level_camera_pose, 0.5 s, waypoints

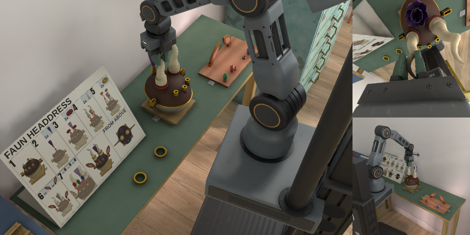R -55 884 960, 0 100 0, 79 0 61, 17. Base. Camera 1152, 0 78 63, 100 0 0
R486721490500600500579500561017 B500500500

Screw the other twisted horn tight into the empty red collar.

R486721490500600499599500486000 B500500499
